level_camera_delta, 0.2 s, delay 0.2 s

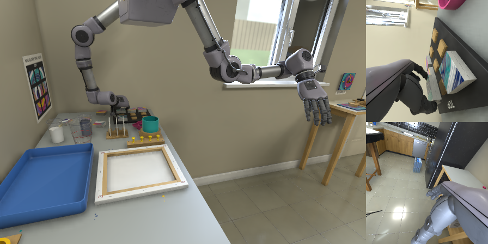R 525 222 705, 30 95 2, -9 5 -100, 96, tips 15 -12 123, 26 105 124, 5 106 125, -16 106 122, -40 102 103. L -379 414 1210, -40 61 68, -82 10 -57, 34, tips 14 -13 124, 23 -79 126, 5 -45 63, -12 -43 56, -28 -40 51. Base. Camera 474, 2 37 93, 100 -6 0

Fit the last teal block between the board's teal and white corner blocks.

R500500500 L504502501499502500485t502486498i499515498m500501501r500500500l500501500 B500500500
